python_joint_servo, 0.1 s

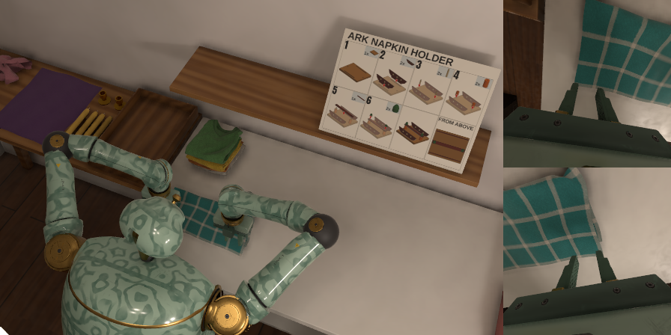R joints 138 33 -112 124 132 -87 110, 453 -114 50, 0 0 -100, 0 -100 0, 33. L joints 137 36 -110 125 132 -89 110, 455 128 51, 0 0 -100, 1 -100 0, 33. Torso joints 123. Base. Camera -445 -531 1648, 58 23 -78, 38 -93 1
right.servo_j([2.413, 0.568, -1.946, 2.163, 2.296, -1.514, 1.917])
right.gripper.move(0.033)
left.servo_j([2.385, 0.631, -1.919, 2.174, 2.297, -1.562, 1.916])
left.gripper.move(0.033)
torso.move(0.123)
base.move(0.000, 0.000, 0.000)

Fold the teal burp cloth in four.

right.servo_j([2.412, 0.567, -1.946, 2.162, 2.297, -1.514, 1.915])
left.servo_j([2.379, 0.628, -1.910, 2.162, 2.304, -1.573, 1.879])
